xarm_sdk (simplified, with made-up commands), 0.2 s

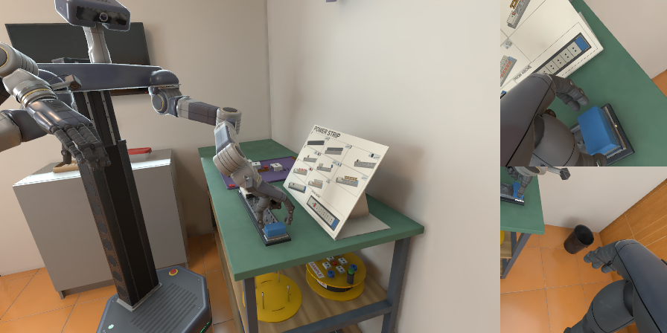R 322 -261 312, 0 0 -100, 98 17 0, 96, tips 15 -12 123, 21 106 124, 4 106 125, -13 107 122, -28 104 102. L 631 52 57, 0 0 -100, -70 -72 0, 65, tips 15 -7 124, 23 -87 126, 7 -87 125, -10 -40 64, -22 -39 58. Base. Camera 911 -516 454, -50 80 -33, 86 51 -6
right.set_servo_cartesian([321.7, -261.4, 312.4, 180.0, -0.2, 100.0])
right.set_gripper_position(850)
right.move_thumb(15.0, -12.1, 123.1)
right.move_index(21.1, 105.7, 124.2)
right.move_middle(4.0, 106.3, 125.3)
right.move_ring(-12.5, 106.7, 121.6)
right.move_little(-28.1, 104.4, 102.2)
left.set_servo_cartesian([631.2, 51.8, 57.4, 180.0, 0.1, -44.2])
left.set_gripper_position(574)
left.move_thumb(14.9, -7.0, 124.2)
left.move_index(23.5, -86.7, 125.6)
left.move_middle(6.6, -86.8, 125.2)
left.move_ring(-9.8, -40.5, 64.2)
left.move_little(-21.7, -39.4, 58.2)
base.move(0.0, 0.0, 0.0)

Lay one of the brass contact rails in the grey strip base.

right.set_servo_cartesian([321.7, -261.3, 312.4, 180.0, -0.1, 99.9])
right.move_thumb(14.9, -12.0, 123.1)
left.set_servo_cartesian([618.8, 67.5, 78.2, 180.4, 0.5, -40.9])
left.set_gripper_position(570)
left.move_thumb(14.8, -6.9, 124.2)
left.move_index(23.4, -86.7, 125.6)
left.move_middle(6.6, -86.7, 125.2)
left.move_ring(-9.9, -40.5, 65.6)
left.move_little(-21.4, -39.2, 59.1)
